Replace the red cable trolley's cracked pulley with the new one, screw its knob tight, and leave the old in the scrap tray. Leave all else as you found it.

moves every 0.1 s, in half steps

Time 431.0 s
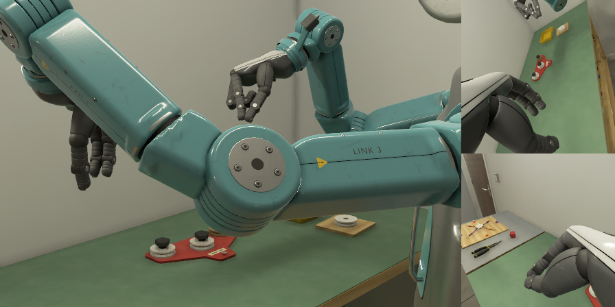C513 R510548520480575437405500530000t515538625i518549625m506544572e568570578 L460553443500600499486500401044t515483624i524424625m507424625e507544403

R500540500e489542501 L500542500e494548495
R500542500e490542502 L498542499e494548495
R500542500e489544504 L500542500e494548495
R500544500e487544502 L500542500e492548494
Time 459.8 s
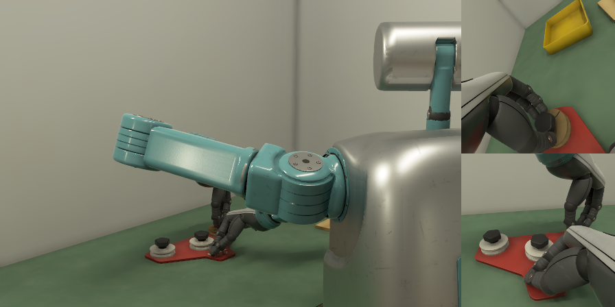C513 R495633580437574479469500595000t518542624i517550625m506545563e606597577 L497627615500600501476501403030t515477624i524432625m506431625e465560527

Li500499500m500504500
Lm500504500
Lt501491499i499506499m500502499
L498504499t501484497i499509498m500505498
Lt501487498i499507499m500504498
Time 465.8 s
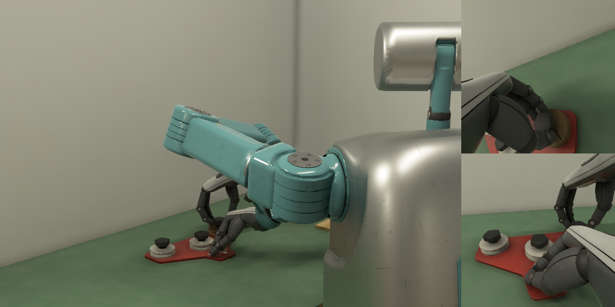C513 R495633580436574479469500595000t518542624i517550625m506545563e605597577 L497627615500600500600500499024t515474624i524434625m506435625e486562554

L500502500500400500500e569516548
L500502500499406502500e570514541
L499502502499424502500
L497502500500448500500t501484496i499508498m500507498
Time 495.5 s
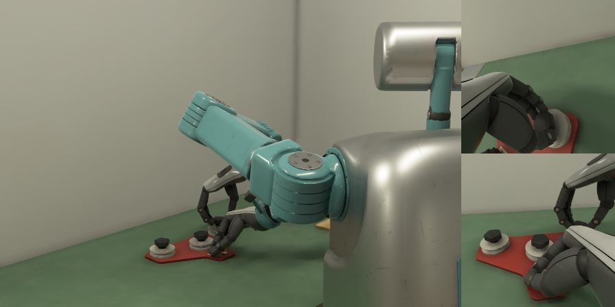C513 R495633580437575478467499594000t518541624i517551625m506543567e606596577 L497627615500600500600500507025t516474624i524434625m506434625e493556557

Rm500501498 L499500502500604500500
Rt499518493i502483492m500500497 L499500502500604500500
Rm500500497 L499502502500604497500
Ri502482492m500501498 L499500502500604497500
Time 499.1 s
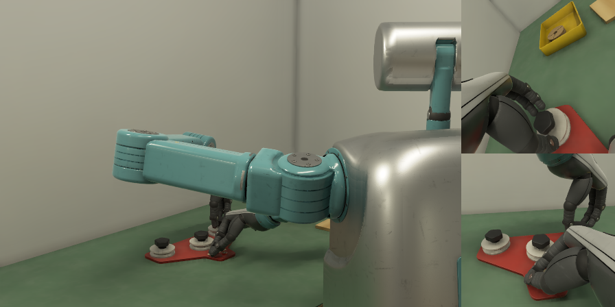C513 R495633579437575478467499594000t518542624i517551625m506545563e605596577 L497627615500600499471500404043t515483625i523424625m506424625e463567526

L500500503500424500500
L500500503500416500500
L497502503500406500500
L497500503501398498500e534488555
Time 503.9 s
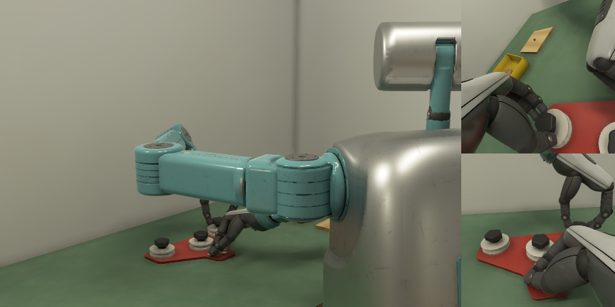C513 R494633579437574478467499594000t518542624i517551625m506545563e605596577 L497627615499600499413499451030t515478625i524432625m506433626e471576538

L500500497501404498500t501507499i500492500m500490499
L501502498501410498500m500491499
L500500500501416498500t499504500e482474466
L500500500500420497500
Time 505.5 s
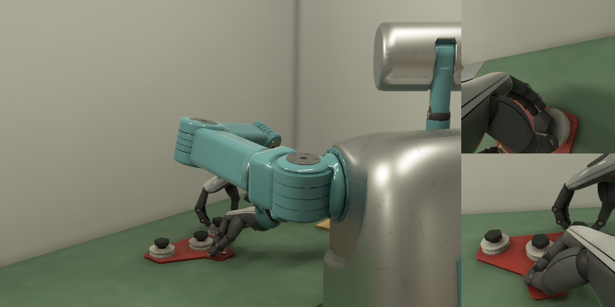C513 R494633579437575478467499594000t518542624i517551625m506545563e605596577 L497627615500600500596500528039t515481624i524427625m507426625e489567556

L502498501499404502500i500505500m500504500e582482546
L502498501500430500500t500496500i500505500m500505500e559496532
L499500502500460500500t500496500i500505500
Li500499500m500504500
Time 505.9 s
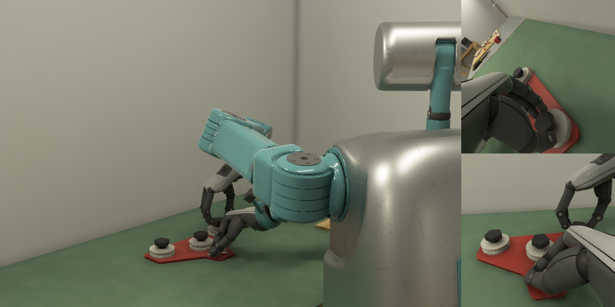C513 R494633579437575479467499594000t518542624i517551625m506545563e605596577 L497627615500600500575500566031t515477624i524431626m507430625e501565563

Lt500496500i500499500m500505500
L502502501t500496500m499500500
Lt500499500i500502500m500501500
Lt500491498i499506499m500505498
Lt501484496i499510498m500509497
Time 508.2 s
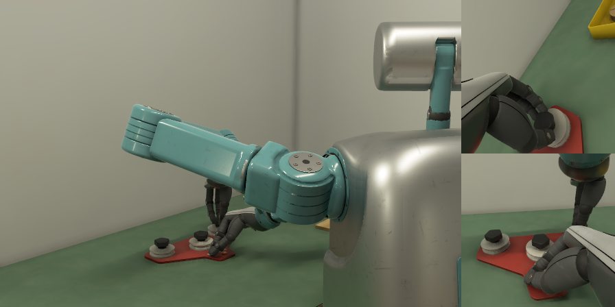C513 R494633579437575479467499594000t518542624i517551625m506545563e606596577 L497627615500600500526500403024t515473624i524433625m506433625e467558531

L500502503500584497500
L499502502501576498500
L500502503502572501500
L499502504500572500500e496550507
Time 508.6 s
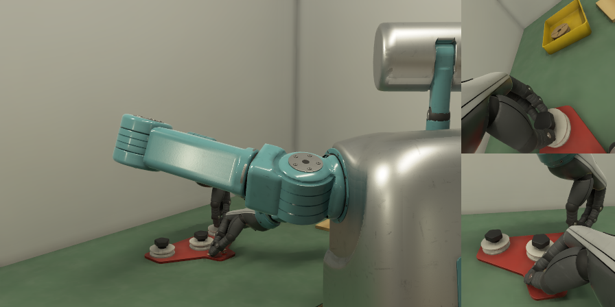C513 R495633579437575479467499594000t518542624i517551625m506545563e605596577 L497627615500600500469500405024t515473624i524433625m506434625e465561527

L499502504500576500500e501566517
L499502502500580500500e511568528
L499502502500590500500e528558553
L499502502500604500500
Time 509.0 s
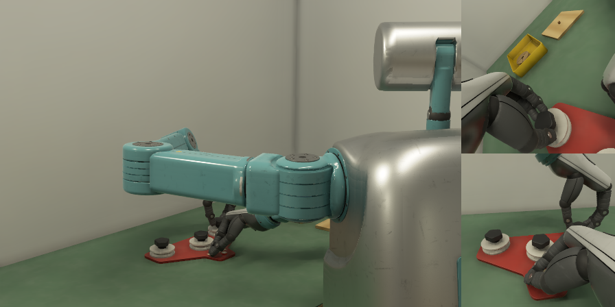C513 R495633579437575479467499594000t518542624i517551625m506545563e605596577 L496627615500600500421500439024t517473624i524433625m506434625e467575533

L500502500500596500500
L500502500500574500500t500476492m500510496
L500502500499546502500t500488497i499506498m500505498
Lt500501500i500499500m500501500
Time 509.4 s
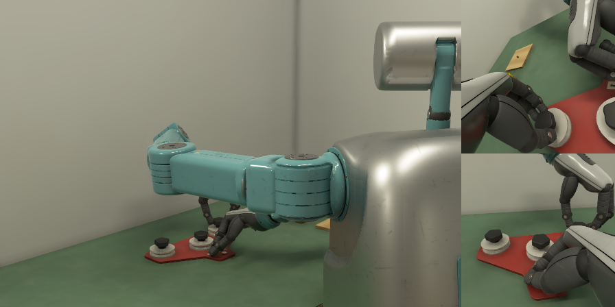C513 R495633579437575479467499594000t518542624i517551625m506545563e605596577 L497627615501600501401501489025t517473624i524433625m506434625e477577546

L500502500499486502500m500499500
L498502499497454500500t500501500i500498500m500498500
L497502500497426500500t500501500i500498500m500498500e445492432
L497502500500406500500t501502500i500497500m500497500
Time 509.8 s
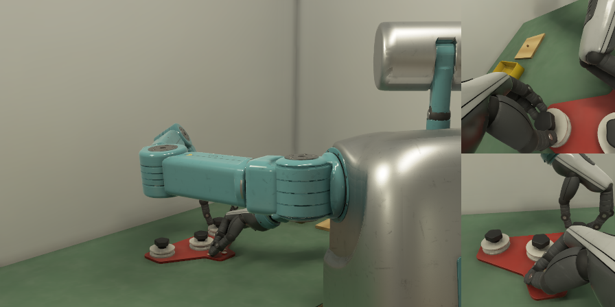C513 R495633579437575479467499594000t518542624i517551625m506545563e605596577 L496627615500600499408499461030t516476625i524430625m506432625e471577539

L498502499500400500500t500509500i500492500m500492500
L498500499501408498500t499508500i500494500
L500500500501416498500t499505500e480474459
L502502501501420498500t499501500
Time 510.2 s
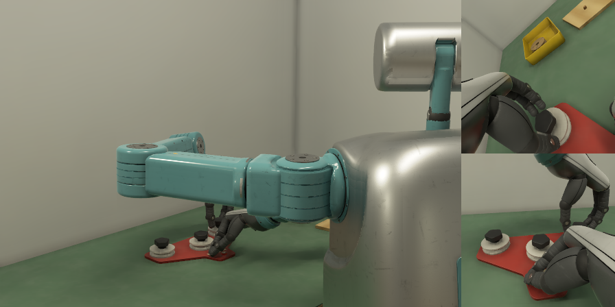C513 R495633579437575479467499594000t518542624i517551625m506545563e605596577 L496628615499600500454499411044t516483625i524424626m506424625e464572527

L502502501501420498500
L499502502500418497500
L499500502500410500500
L499500502500402500500
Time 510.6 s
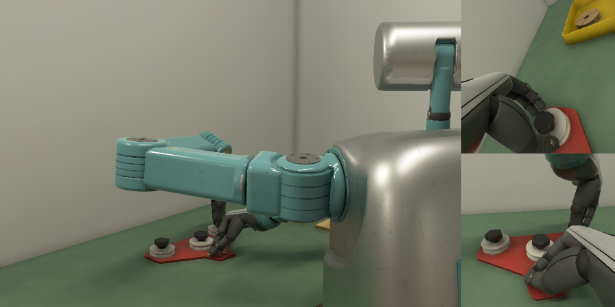C513 R494633579437575479467499594000t518542624i517551625m506545563e605596577 L497628615500600499513499401044t516483625i524424626m506424625e464570527

L499500504500394500500
L497502503500390500500
L499502502500388500500e557498581
L499502502499386502500
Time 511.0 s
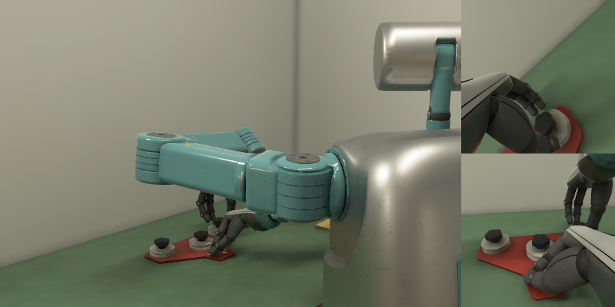C513 R495633579437575479467499594000t518542624i517551625m506545563e605596577 L496627615501600501580500440044t516483625i524424626m506424625e472570541

L499502502499386502500
L501504498497386500500t499498500i500502500m500501500e580494573
L501504498496386499500t499494500i500505500m500505500e588470567
L502500501497386500500i500505500e593464558
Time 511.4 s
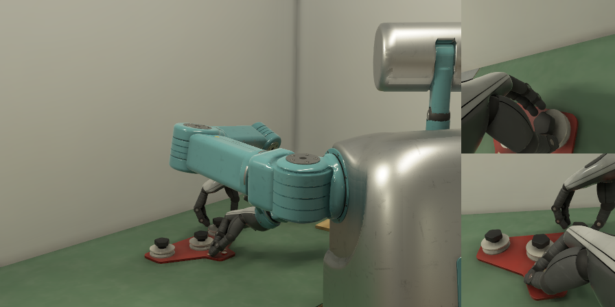C513 R495633579437575479467499594000t518542624i517551625m506545563e605596577 L496628615500600501600500509043t515482625i524425626m506424625e489569556

L502500501499402502500t500495500i500505500m500505500e585476546
L500498503499424502500t500495500i500506500m500505500
L499498502500454500500t500495500i500505500m500505500
Lt500495500i500506500m500505500
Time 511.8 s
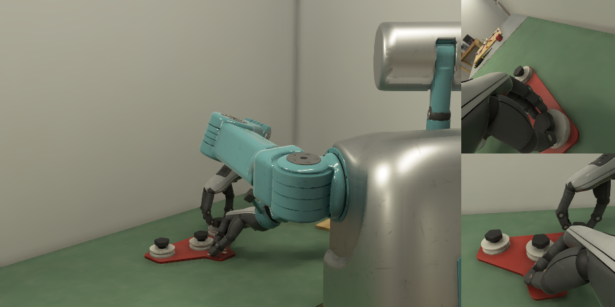C513 R495633579437575479467499594000t518542624i517551625m506545563e605596577 L497627615500600500571500570029t515475625i524432626m506431625e502567564

L500502500500498500500t500500499i500503500m500499500
Lt501492498i499504499m500503499
Lt502482495i499508498m500507497
L499502502500522500500t502480495i498508497m500509497e487486494
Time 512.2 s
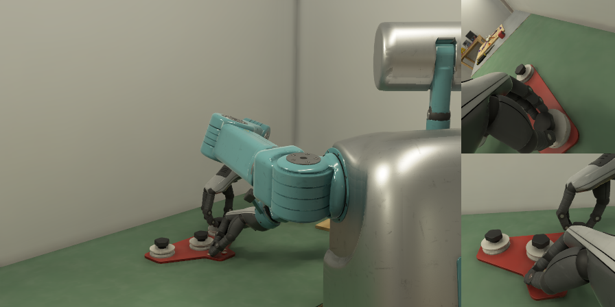C513 R495633579437575479467499594000t518542624i517551625m506545563e605596577 L497627615500600500572500569025t515474624i524434626m506432625e502568564

L499502502500554500500i499509497m500509497
L497502500500582500500
L497502500500600500500t501480494i499511497m500510497e436462458
L497502500500610500500t502477493i498511497m499511496
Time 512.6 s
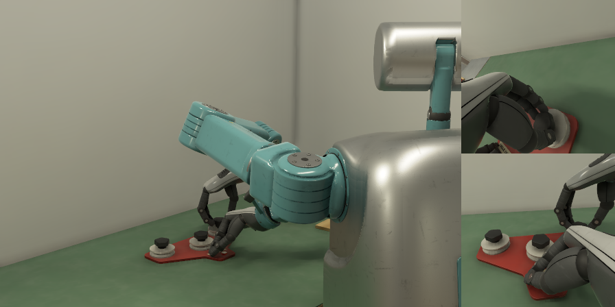C513 R495633579437574479467499594000t518542624i517551625m506545563e605596577 L497627615499600500599501513025t515474624i524434625m507433625e492561558

L497502500500612500500t502474491i498512496
L497502500498612499500i498512496m499512495e428480433
L499502502498612499500m500511496
L499502502500612500500e433500424
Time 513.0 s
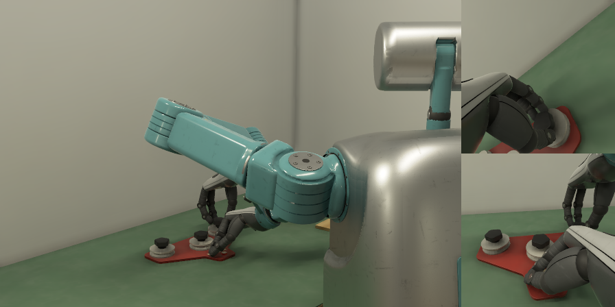C513 R495633579437574479467499594000t518542624i517551625m506545563e605596577 L497628615500600500583500444024t516473624i524434625m506433625e477557544

L497502500501612498500
L497502500501606498500e451512432
L499502502501596498500
L499502502498586499500
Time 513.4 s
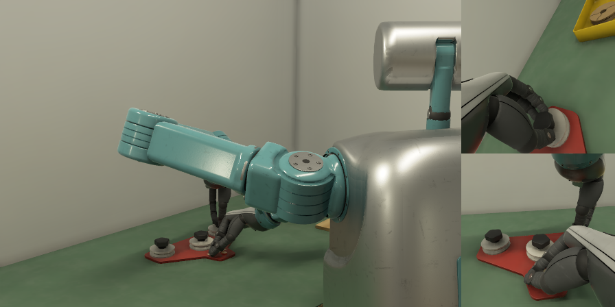C513 R495633579437575479467499594000t518542624i517551625m506545563e605596577 L497628615500600500511500401024t515472624i525434625m506432625e467559530

L497502503498578499500
L497502503500574500500
L497502503501572498500
L497502503500574500500e496554505
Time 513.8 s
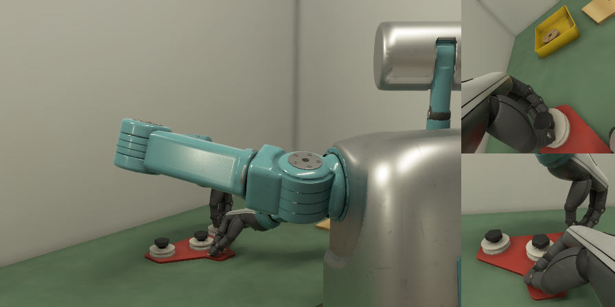C513 R495633579437575479467499594000t518542624i517551625m506545563e605596577 L497628615500600500464500407024t515473624i525434625m506433625e465563527

L497500503500578500500e504568520
L497502503500584500500e517562536
L499502502500594500500
L499502502500600500500
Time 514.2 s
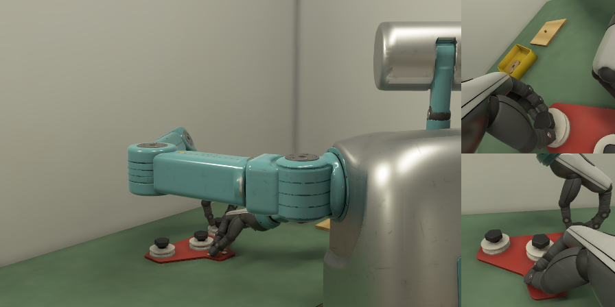C513 R494633579437575479467499594000t518542624i517551625m506545563e605596577 L497628615500600500412500453024t516473624i525434625m506433625e468575534

L500502503500590500500
L502502501500568500500t500481494i498510497m500509496
L502500501499538502500t500493498i499503499m500503499
L502500501497508500500t500501500i500499500m500499500
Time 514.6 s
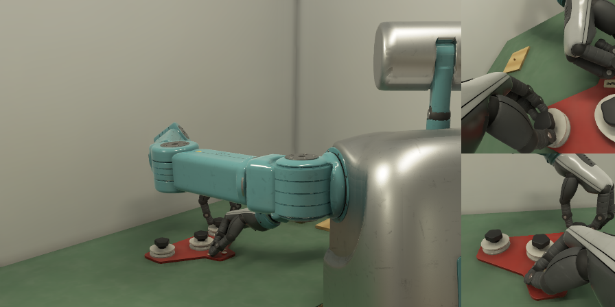C513 R495633579437575479467499594000t518542624i517551625m506545563e605596577 L497628615501600501400501491026t516474624i524434625m506433625e478577547

L500502500497472500500t500501500i500498500m500498500
L499502502499440502500t500501500i500498500m500498500e450492442
L497502500499412502500t500501500i500497500m500497500
L497502500499398502500t500505500i500494500m500494500e445474419
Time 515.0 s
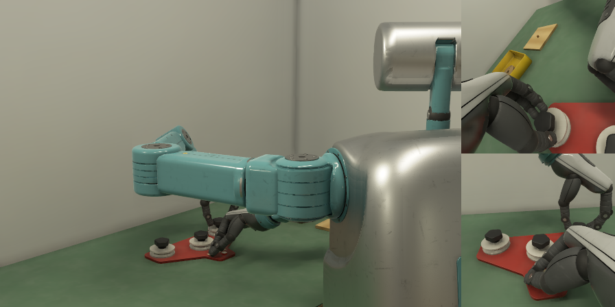C513 R494633579437575479467499594000t518542624i517551625m506545563e605596577 L496628615499600499416499445031t516477624i525431625m506430625e470576537

L498500499500402500500t500508500i500493500m500493500
L501500498501414498500i499494500
L500502500501422498500t500503500e486470473
L499500502501422498500
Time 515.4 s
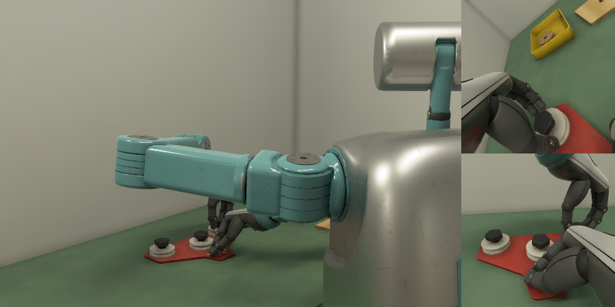C513 R495633579437575479467499594000t518542624i517551625m506545563e605596577 L497628615500600500465499406044t515483624i524424625m506424625e464569527

L500500500501422498500e501472498
L500502500500420500500
L500500503500412500500
L499500504501404498500
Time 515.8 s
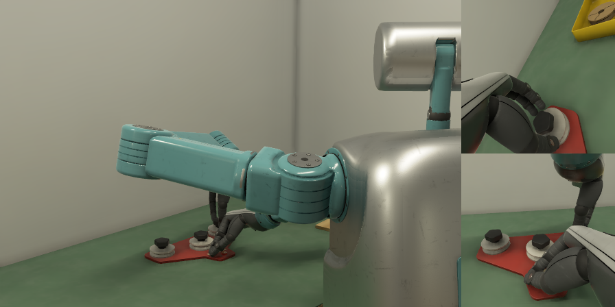C513 R495633579437575479467499594000t518542624i517551625m506545563e605596577 L497628615500600500526500404044t516483624i524424625m506424625e465565529

L499500504501396498500e537490561
L499502502500388500500
L499502502499386502500
L499502502499386502500e570502581
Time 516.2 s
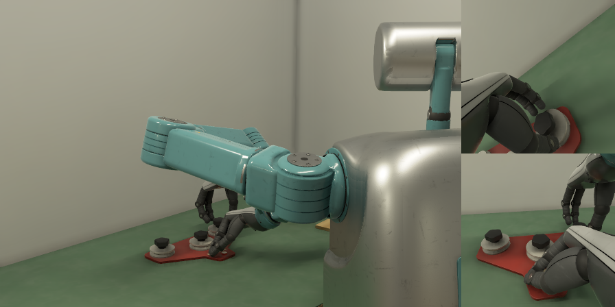C513 R495633579437575479467499594000t518542624i517551625m506545563e605596577 L497628615500600501588500452044t516483624i524424625m506424625e474564543

L499502502497386500500
L500502500497386500500t500497500i500502500m500502500e579514570
L501504498497386500500t500494500i500505500m500505500e584500561
L501504498497388500500e590492555
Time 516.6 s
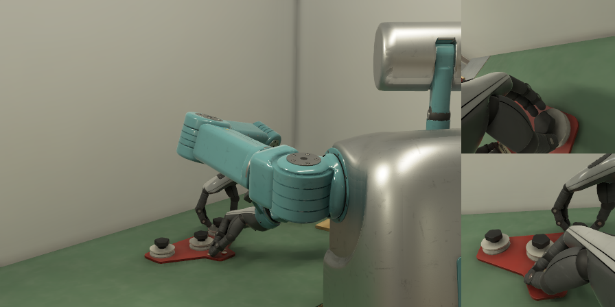C513 R495633579437575479467499594000t518542624i517551625m506545563e605596577 L497628615500600500594500534038t516479624i524427625m506426625e490565557

L502500501500406500500t499495500i500505500m500505500e576498544
L500500503500428500500t499496500i500504500m500504500
L499502502500458500500t500496500i500504500m500504500
L500502500t500496500i500504500m500504500
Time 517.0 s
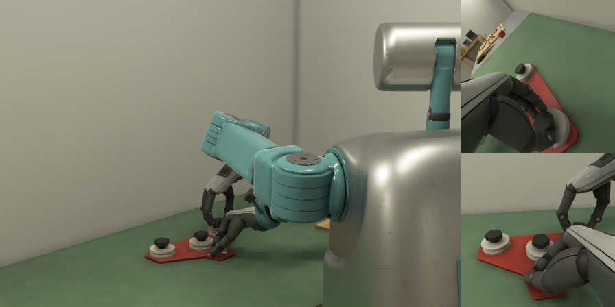C513 R495633579437575479467499594000t518542624i517551625m506545563e605596577 L497628615500600500570500572029t515475624i524431625m506431625e503567564

Lt501500500i500499500m501500500
Lt501492498i499504499m500503499
L499502502500504500500t501482495i499508498m500507497
L497502500500528500500t502474491i498513496m499512495
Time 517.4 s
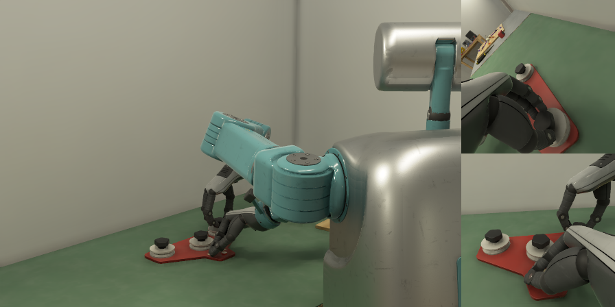C513 R495633579437575479467499594000t518542624i517551625m506545563e605596577 L497628615500600500571500571026t515473624i524432625m506432625e503567564

L497500500500558500500t502476492
L497500500500586500500t502476492i498513497m500511496e446460467
L497500500500604500500
L497500500500610500500
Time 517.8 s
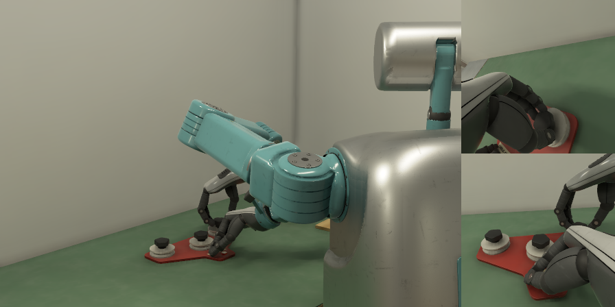C513 R495633579437574479467499594000t518542624i517551625m506545563e605596577 L497628615500600500599500510025t515473624i523433625m506433624e492560557

L496500502500612500500e429476442
L497500503500614500500
L499500502500614500500e429490426
L499500502498614499500
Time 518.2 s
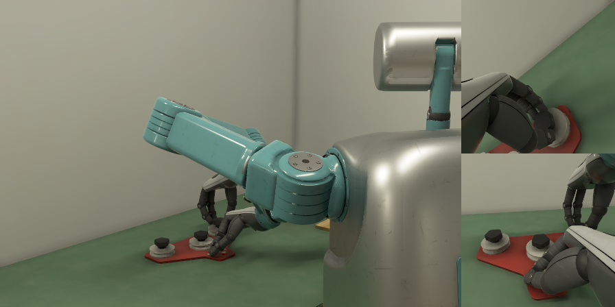C513 R494633579437575479467499594000t518542624i517551625m506545563e605596577 L497628615500600500575500433025t515473624i524433625m506433624e477556543

L499500502498612499500e440504422
L499500502501604498500
L499502502501596498500
L499502502501588498500
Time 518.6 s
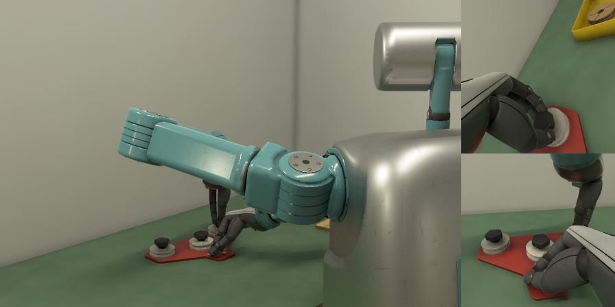C513 R495633579437575479467499594000t518542624i517551625m506545563e605596577 L497628615500600500509500400025t515473624i524433625m506433625e467559530

L499502502500578500500e488504480
L500500503500572500500
L500500503500570500500e493538496
L499500502500572500500e495562506
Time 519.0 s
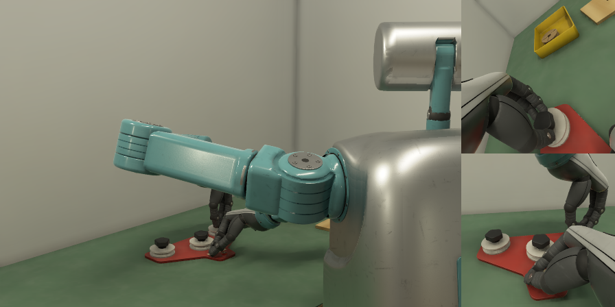C513 R495633579437575479467499594000t518542624i517551625m506545563e605596577 L497628615500600500463500407025t515473624i523433625m506433625e465563527

L497500503500576500500e504566520
L499500502500584500500e517564536
L499500502500596500500t501476492i499512496
L499502502500602500500
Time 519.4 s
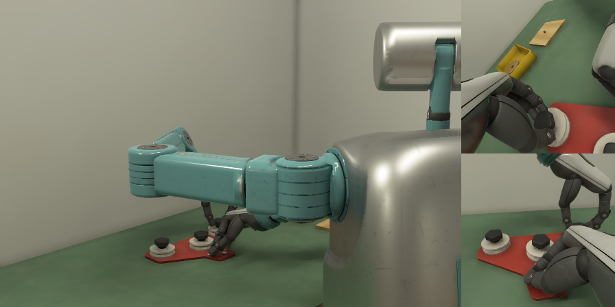C513 R495633579437575479467499594000t518542624i517551625m506545563e605596577 L497628615500600500411500454024t516473624i524433625m506433625e468575535

L502502501500588500500
L500500500500562500500t500484496i499508498m500507498
L500500500499532502500t500496499i499502500m500502500
L500500500499502502500t501501500i499499500m500499500
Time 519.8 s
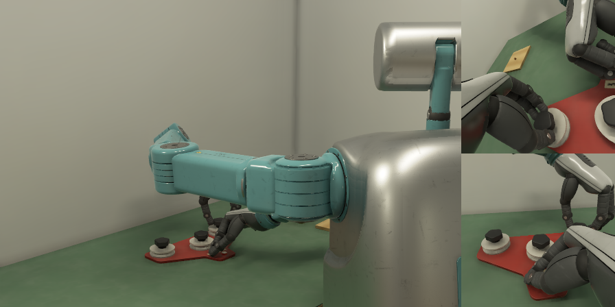C513 R495633579437575479467499594000t518542624i517551625m506545563e605596577 L497628615501600500401501490025t515473624i525433625m506433625e478577547

L500500500500466503500t501501500i499498500m500499500
L497502500500438503500t501501500i500497500m500498500
L497502500500414500500t501501500i500497500m500497500
L497502500500400500500t501507500i500494500m500493500e447482421
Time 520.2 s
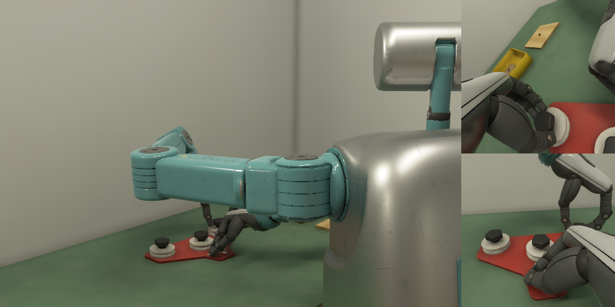C513 R495633579437575479467499594000t518542624i517551625m506545563e605596577 L497628615499600499418499443031t515476624i524429625m506430625e469577536

L498500499501404498500t501509500i500494500m500493500
L500500500501414498500t500507500m500495500
L500502500501420498500t500503500
L500502500501420498500
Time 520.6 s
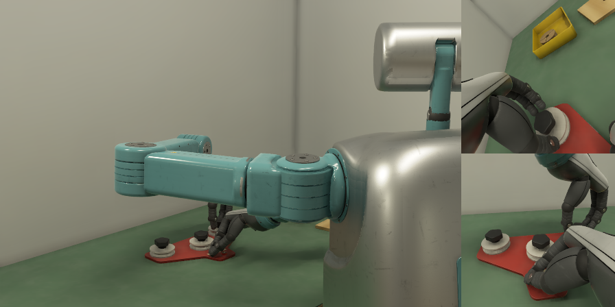C513 R495633579437575479467499594000t518542624i517551625m506545563e605596577 L497628615500600500468500405044t516483624i524424625m506424625e463572526

L502502501501420498500
L500500503500414500500
L499500502500404500500
L497500503501396498500
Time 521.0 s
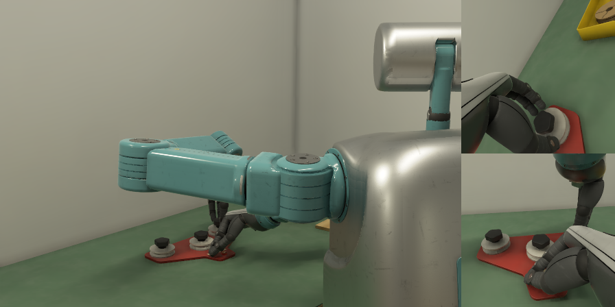C513 R495633579437575479467499594000t518542624i517551625m506545563e605596577 L497628615500600500533500406045t516483624i524424625m506424625e465571529

L497502503500392500500e539496565
L499502504500388500500
L500500503499386502500
L500504500497386500500e572506579
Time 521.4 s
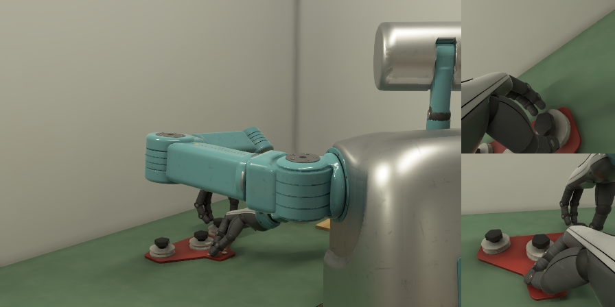C513 R495633579437575479467499594000t518542624i517551625m506545563e605596577 L497628615501600501592500460045t516483624i524424625m506424625e475572544

L500504500497386500500e577496573
L500504500497386500500t499495500i500505500m500504500e583480569
L501504498497386500500t499494500m500505500e589468562
L500500500499394502500i500505500e586470553
